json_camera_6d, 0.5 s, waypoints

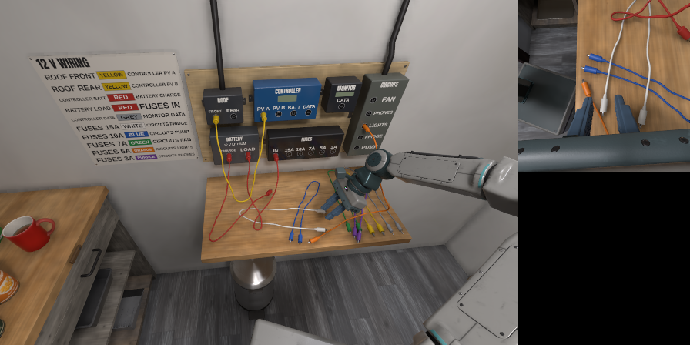R 223 127 761, -53 67 52, -15 -68 72, 29. Base. Head 15 43. Camera 1577, 0 -73 -68
{"arm": {"position": [0.223, 0.127, 0.761], "rotation": [-0.836, -0.297, -0.462, -0.153, -0.682, 0.715], "gripper": 0.029}, "base": [0.000, 0.000, 0.000], "head": [0.254, 0.751]}

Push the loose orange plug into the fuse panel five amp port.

{"arm": {"position": [0.191, 0.182, 0.760], "rotation": [-0.751, -0.127, -0.648, -0.456, -0.611, 0.647], "gripper": 0.029}, "base": [0.000, 0.000, 0.000], "head": [0.253, 0.751]}
